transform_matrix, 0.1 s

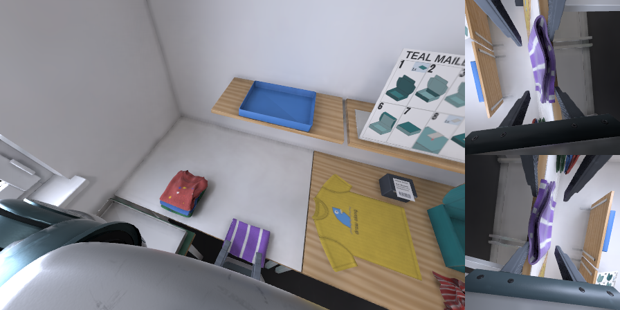R 246 -49 805, 98 8 -19, 19 0 98, 65. L 249 90 805, 97 -13 -19, -19 0 -98, 65. Base. Head 18 52. Camera 122 24 1660, 58 19 -79, 31 -95 0
right matrix: -0.077 0.191 0.979 0.246 0.997 0.000 0.079 -0.049 0.015 0.982 -0.190 0.805; gripper: 0.065
left matrix: -0.123 -0.191 0.974 0.249 -0.992 -0.001 -0.126 0.090 0.025 -0.982 -0.189 0.805; gripper: 0.065
base: 0.000 0.000 0.000
head: 0.315 0.909

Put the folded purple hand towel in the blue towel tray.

right matrix: -0.076 0.237 0.969 0.245 0.997 -0.003 0.079 -0.049 0.021 0.971 -0.236 0.810; gripper: 0.062
left matrix: -0.122 -0.237 0.964 0.248 -0.992 0.002 -0.125 0.089 0.028 -0.971 -0.236 0.810; gripper: 0.062
